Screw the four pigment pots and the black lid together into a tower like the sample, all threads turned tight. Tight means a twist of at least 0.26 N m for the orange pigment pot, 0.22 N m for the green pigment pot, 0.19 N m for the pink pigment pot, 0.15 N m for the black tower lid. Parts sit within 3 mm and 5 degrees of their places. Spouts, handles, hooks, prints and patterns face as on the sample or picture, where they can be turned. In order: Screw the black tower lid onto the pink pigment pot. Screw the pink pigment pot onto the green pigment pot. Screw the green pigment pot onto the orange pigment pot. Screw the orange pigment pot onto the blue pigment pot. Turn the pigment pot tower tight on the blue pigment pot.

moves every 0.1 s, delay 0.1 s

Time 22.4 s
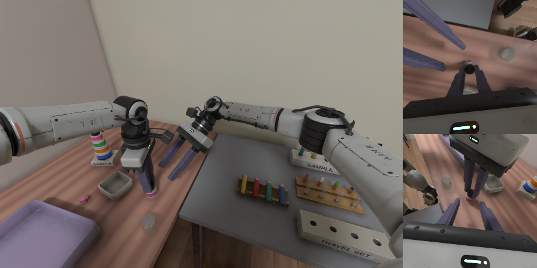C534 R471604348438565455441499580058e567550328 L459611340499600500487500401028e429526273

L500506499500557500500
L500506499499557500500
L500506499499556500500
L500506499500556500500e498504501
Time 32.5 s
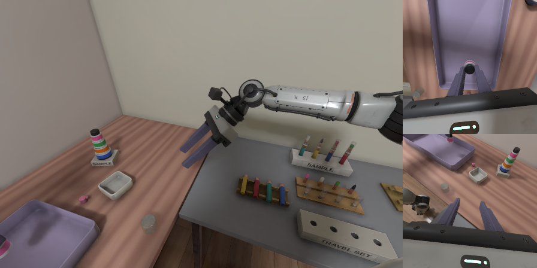C534 R487587348430570487482500598058e598537317 L392593289501600501400501502027e376517215

R508492500500507501500 L459500469499444500500
R508491499500506500500 L459500469499444500500
R509491499500506501500 L459500468499444501500
R509491500500507501500 L458500468499444501500
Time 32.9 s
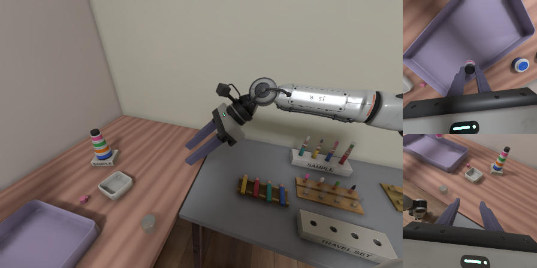C534 R490583347428570495493500600058e604536313 L374594275500600501432501426027e373521199

R508491500500507501500 L459500468500444500500
R508491500500506501500 L459500469500444500500
R508491500500506501500 L459500469499444500500
R509490500500507502500 L459500469499444501500
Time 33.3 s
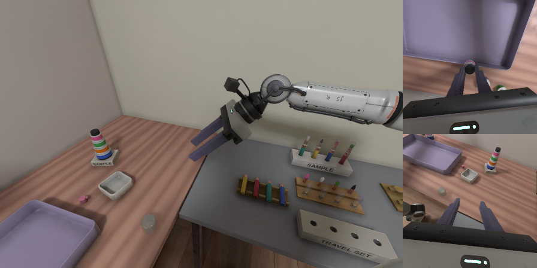C534 R494579347427568502503500600058e609535309 L356594261500600501510501401027e373527187

R509490500500507502500 L459500469499444501500
R509491500500506502500 L459501468500444501500
R508492500500506502500 L459503469500445500500
R507492500500506501500 L464504473499445500500
